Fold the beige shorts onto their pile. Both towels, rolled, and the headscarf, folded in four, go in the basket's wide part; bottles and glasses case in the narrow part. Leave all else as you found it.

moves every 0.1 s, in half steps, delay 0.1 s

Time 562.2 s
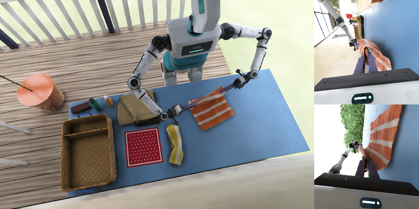C568 R562800373588522543471595510012e454754393 L611800397412522457510595530012e688751491

R497500499566518532500 L503500501566482532500
R499500498566518532500 L503502501565484530500
R497500497566518532500e505478490 L503500501565484530500
R497500497566516532500 L503500501568482532500
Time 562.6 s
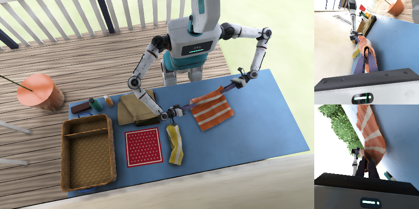C568 R562800373588522543455568558012e455750391 L611800397412522457483569571012e688751491

R497500499564516533500 L503500501568482532500
R497500499564518533500 L503500501566484532500
R497502499566518532500 L503500501566484532500
R497500499566516532500 L503500501566482532500
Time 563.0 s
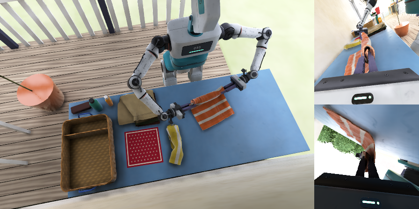C568 R562800373588522542454520586011e456746390 L611800397412522457461519590012e688751491

R499500498566516532500 L503500501566482532500
R497500499566516532500e511476490 L503500501566484532500
R498502501566516532500 L502500499566484532500
R500500500566516532500 L502500499567484530500
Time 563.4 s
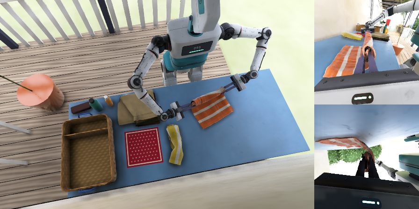C568 R562800373588522542467465588011e458742388 L611800397412522457452464580011e688752491

R498500501567516534500 L503500501567484530500
R498500501566516532500e505494496 L503498501566482532500
R500500500566516532500 L502498499566482532500
R498502501566516532500e500502500 L500500500566482532500
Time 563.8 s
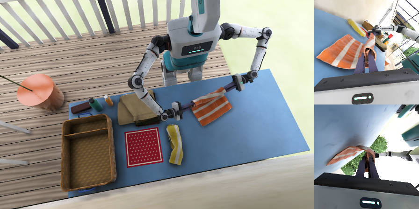C568 R561800373588522542491421561011e460740387 L611800398412523457458421544011e688751491

R500500500566516532500 L500500500566482532500
R500500500566518532500e498502501 L501500502566484532500
R500498500561516530500 L502500499561484530500
R498500501538510519500 L500500500538490519500
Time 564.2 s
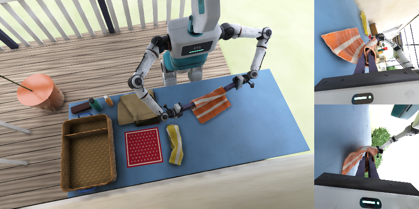C568 R561800373588523542518403516011e459740387 L612800397413522457477403496011e688751491

hold
R500500500503500501500 L500500500503500501500
hold
hold
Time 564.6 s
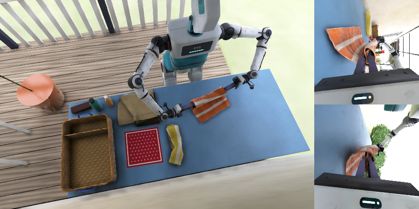C568 R561800373588523542521403511011e460739387 L611800397412522457480403490011e688751491

R496512508499498504500 L496512508502500495500
R493524515497498510500 L493522517505498490500
R491528518494498513500 L492526520506498487500
R491528516492500513500 L492528520506498487500
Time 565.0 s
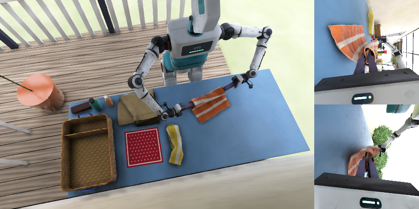C568 R560804376586529543526404513011e459738387 L610804400414529457474404487011e688749492

R493528515494498513500 L491528518506498487500
R493528515494498513500 L492528520506498487500
R491526516494498513500 L492526520507498489500
R490522514496500512500 L491524518507498489500
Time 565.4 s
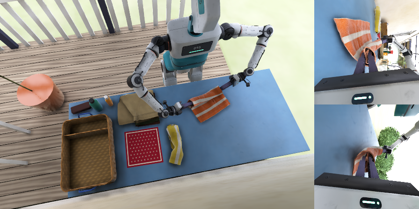C568 R559810379582539542534408518011e458736388 L608810404418538457466408482011e688747493

R490522514496498512500 L491524518506500487500
R492522513494498513500 L491522518506500487500
R492520513493498511500 L491520516505500490500e502488495
R492520513495498510500 L493518515506498492500e503484490
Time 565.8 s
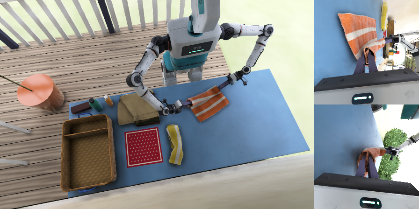C568 R557815382578547541542412522011e458733388 L606815408422547459459412478011e689745493

R494514508496500508500 L498514511504498492500e504482492
R497506503 Le501492497
hold
hold
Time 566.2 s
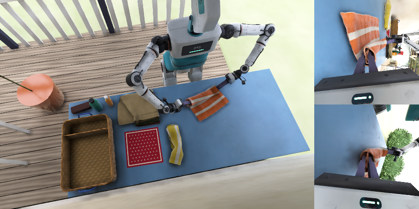C568 R556817384577550540544414524011e458732388 L605817410424550459456413477011e689743492

L500500500502500499510
L500502500500500500508
hold
hold
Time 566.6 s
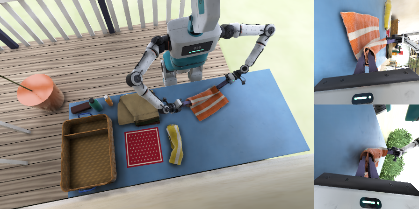C568 R556817384577550540544413524011e458732388 L605817409423549459456413477020e689743492

hold
hold
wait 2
L515496507
L529492516
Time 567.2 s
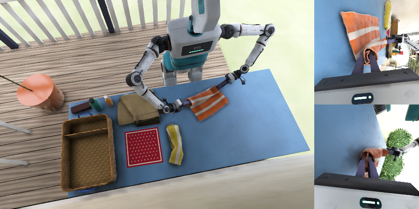C568 R556817383577550540544413523011e458732388 L606816410424550459456413477019e689742493

L534492518
L534492518
L534492518
L531490517
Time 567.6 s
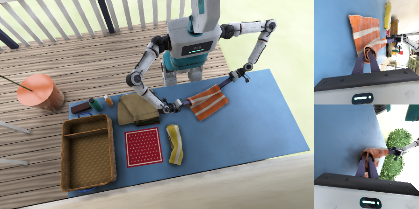C568 R556817384577550540544413524011e458732388 L614815414424550459456413477019e689736498

L525482512495504498500
L520474510489508493500
L516470509487510492500
L514472510487510494500
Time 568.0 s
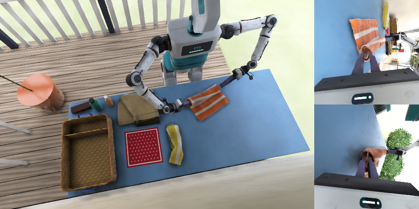C568 R556817384577550540544413524011e458732388 L619810417424550459451414485019e688730502

L510484505492506496500
hold
hold
L500500500467520484540
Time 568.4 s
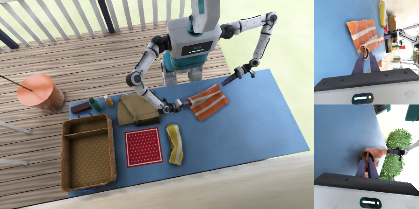C568 R556817384577550540544413524011e458732388 L620808417424550460450414489019e687729503

L500500500434542468540
L500500500425550460540
L499500498424550458540
L498500501423550459528
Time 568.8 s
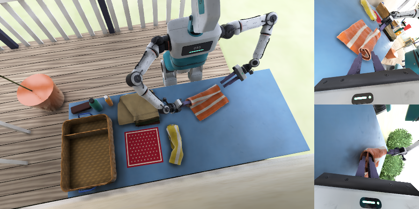C568 R556817384577550540544413524011e458732388 L620808417424550459435442549058e687729503

L500500500423550461500
L500500500423550461500
L500500500423550459500
L500500500423550459500
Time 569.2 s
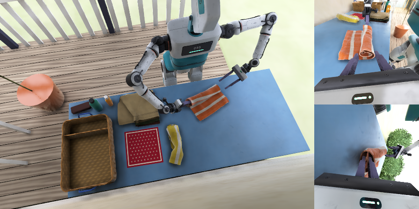C568 R556817384577550540544413524011e458732388 L620807417424550459454502589064e687730504

L500500500425550460500
L500500500425550460500
L500500500423550459500
L500500500423550459500
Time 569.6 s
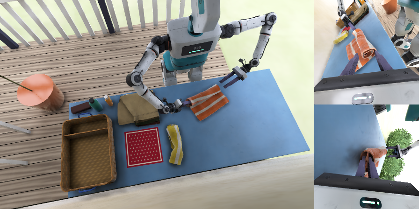C568 R556817384577550540544413524011e458732388 L620807417423550459498561579064e687731504

L501500502424550458500
L501500502424550458500
L500500500423550461500
L500502500423550461500
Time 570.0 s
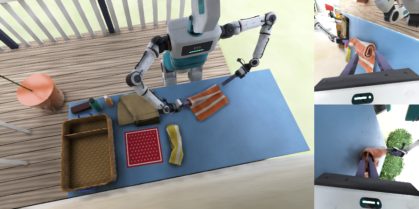C568 R556817384577550540544413524011e458732388 L620807418424550459543587525064e687731505

L500500500424550458500
L500500500424550458500
L500500500423550459500
L500500500423550461500
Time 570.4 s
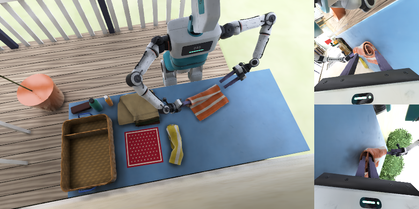C568 R556817384577550540544413524011e458732388 L620808418424550459564564458064e687732505

L500500500425550460500
L500500500424550458500
L500500500428546461500
L500502500456528477500
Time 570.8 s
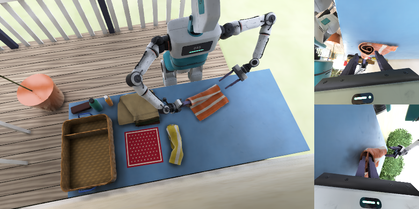C568 R556817384577550540544413524011e458732388 L620808417424550459551508414064e687732506

L500500500485510493500
hold
hold
L485504494500500500540
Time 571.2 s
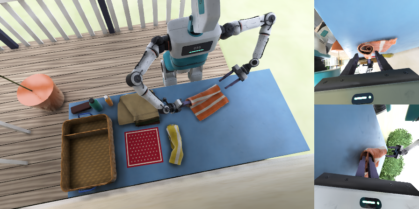C568 R556817384577550540544413524011e458732388 L620808417424550459547500412064e687732506

L470506487500500500540
L465508484502500499540
L467508484500500500540
L472514486500500500535
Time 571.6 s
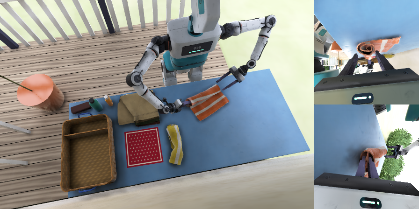C568 R556817384577550540544413524011e458732388 L613809414424550459547500412091e688735501

L476522487
L479526488
L479526488
L479524488
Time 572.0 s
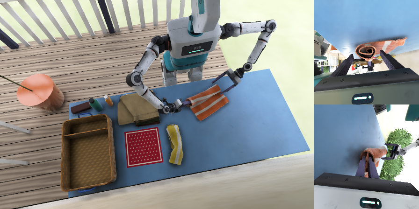C568 R556817384577550540544413524011e458732388 L608814412423550460547500412104e689739494

L482522489
L489514493
hold
hold
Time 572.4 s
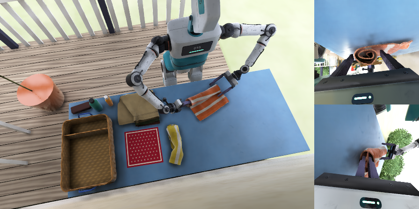C568 R556816384577550540544413524011e458732388 L606818410424550460547500412104e690742490

hold
L500500500500500500460
hold
hold
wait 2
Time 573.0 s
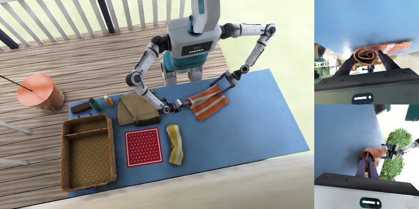C568 R556817384577550540544413524011e458732388 L606818410424550460547500412069e690742490

hold
L500500500500500500497
hold
hold
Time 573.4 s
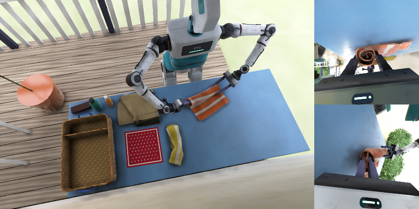C568 R556817384577550540544413524011e458732388 L606818410424550460547500412062e690742490

hold
L500500500500500500490
L500498500500500500490
L500498500500500500490
L500500500500500500490
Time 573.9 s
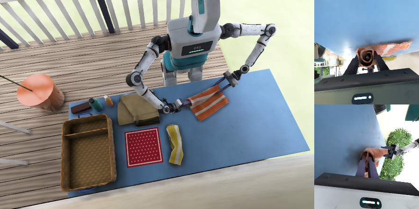C568 R556817384577550540544413524011e458732388 L606817410424550460547500412043e690741491

L500500500500500500490
hold
hold
L502500499500500500490
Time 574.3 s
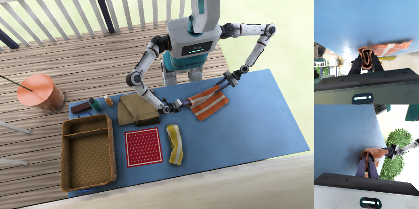C568 R556817384577550540544413524011e458732388 L605817410423550460547500412032e690741491

L502498499500500500490
L500500500500500500490
L500500500
hold
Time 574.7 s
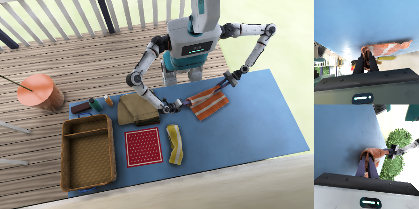C568 R556817384577550540544413524011e458732388 L605817410423550460547500412016e690741491

hold
R500500500500500500510
R500500500500500500509 L503500501500500500508
hold
L500502500
R499500498500500500497
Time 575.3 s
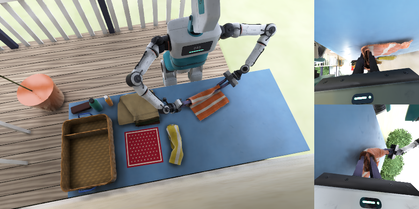C568 R556816384577550540544413523020e458732388 L606817410423550460547500412016e689741491

R500500500500498500490
R500500500
R500500500498500501507
hold
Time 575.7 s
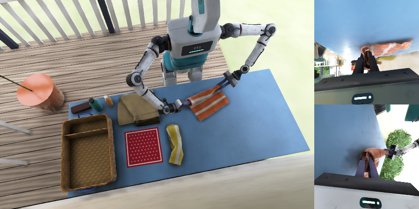C568 R556817384577550540544413524012e458732388 L606817410423550460547500412016e689741491

hold
hold
hold
R485498493
R471494484
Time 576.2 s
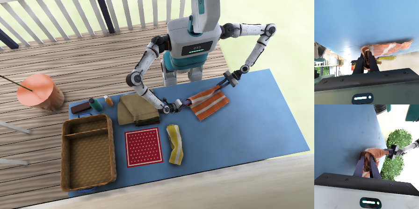C568 R555816383577550540544414524019e458732388 L606817410423550460547500412016e689741491

R466490480e479504512 L500500500
R464490481e475504515
R464492481e484500510
R468490481e486496509
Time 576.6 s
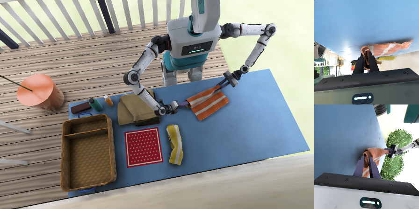C568 R547814379577550540544414524019e453732391 L606817410423550460547500412016e689741491

R474482486495496498500e481498513
R480474490490492495500e476502517
R482470491487490494500
R485472493487492494500
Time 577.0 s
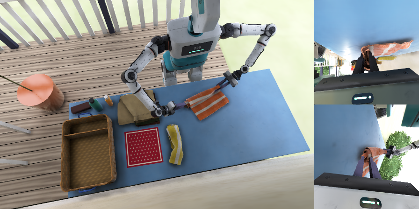C568 R542809376576550541540414532019e449732394 L606817410423550460547500412016e689741491

R492482494492494494500
hold
R501500502500500500500
hold
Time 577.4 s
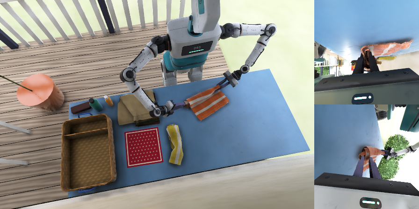C568 R541807375576550540537414536019e448731395 L606817410423550460547500412016e689741491

R500500500
R500500500495496498540
R500500500469478483540
R500500500440460468540
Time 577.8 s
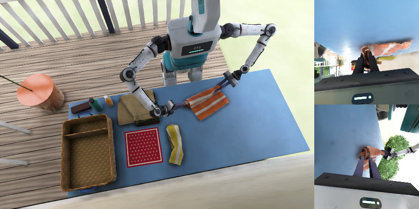C568 R541807376576550541530417547019e447732395 L606817410423550460547500412016e689741491

R500500500425452460540
R500500500423450459529
R500500500423450461500
R500500500425450460500
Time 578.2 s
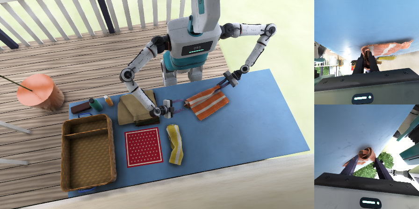C568 R541807375576550540483456588064e445737397 L606817410423550460547500412016e689741491

R500500500424450458500
R499502498423452459500
R500500500423452459500e494510506
R500500500423450461500
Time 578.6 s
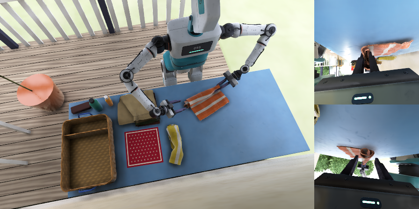C568 R541807375577550540445519581064e443741399 L606817410423550460547500412016e689741491

R502500499423450461500
R500500500425450460500
R500500500425450460500
R500500500423450459500
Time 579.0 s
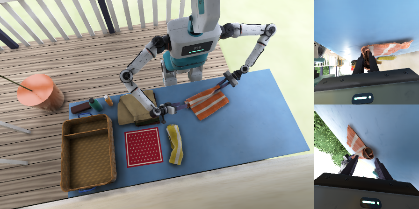C568 R541807375576550541437572530064e443745400 L606817410423550460547500412016e690742491

R500500500423450459500
R500500500425450460500
R500500500425450460500
R500500500424450458500e499510504
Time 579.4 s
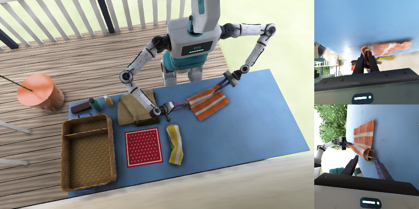C568 R541807375576550541464585462064e442749401 L606817410423550460547500412016e690742491

R500500500423450459500
R500500500423450459500
R500500500425450460500
R500500500425450460500
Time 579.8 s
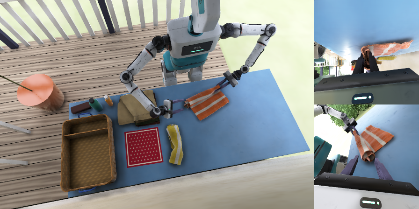C568 R541807375576550541512552415064e442752402 L606817410423550460547500412016e689741491

R500500500423450459500
R500500500428454461500
R500500500456472477500
hold
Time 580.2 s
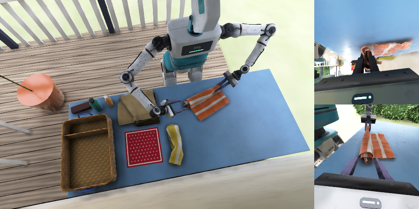C568 R541807375576550541546501411064e442755404 L606817410423550460547500412016e689741491

hold
R500500500500500500500
hold
R503500501500500500538
R518502511
R534506520e508498491
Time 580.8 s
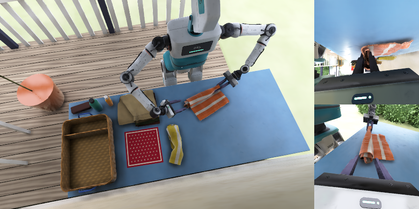C568 R542807376576550541547500412064e442755403 L606817410423550460547500412016e689741491

R542508524
R542508524
R534516520
R526524514
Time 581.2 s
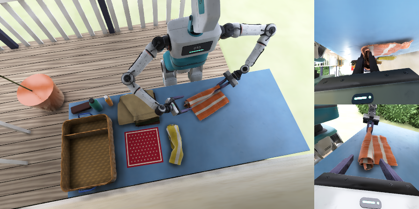C568 R551809381576550541547500412102e445756402 L606817410423550460547500412016e690741491

R523526511
R521526512
R521528512
R521526512
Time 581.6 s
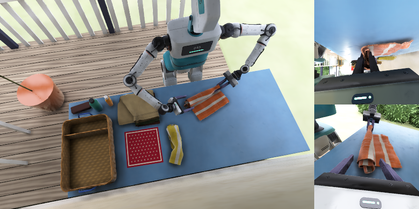C568 R556815384576550541547500412102e447760401 L606817410423550460547500412016e690741491

R513516506
hold
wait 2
R500498500500500500462
hold
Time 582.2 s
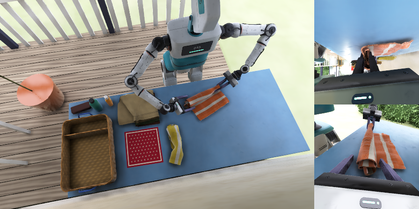C568 R557817385576550541547500412102e448761400 L606817410423550460547500412016e690741491

R500500500
hold
hold
hold
